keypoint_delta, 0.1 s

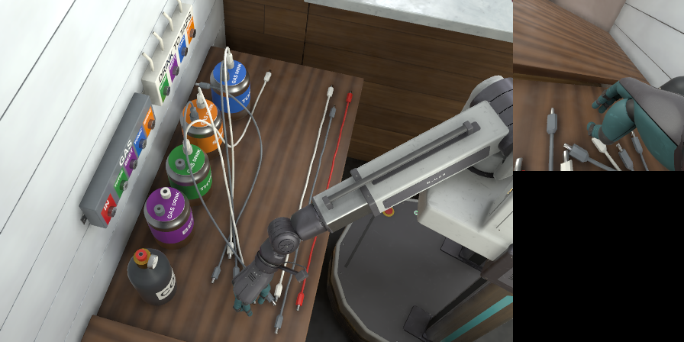R -3 1337 364, 5 99 -16, -79 -6 -61, 27, tips 15 27 122, 24 69 123, 6 69 123, -8 32 78, -18 32 70. Base. Camera 2155, 0 87 49, 100 0 0

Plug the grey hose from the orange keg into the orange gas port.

R502498503503500501496499496t500500500i500499500m500499500r500499499l500500500 B495471500
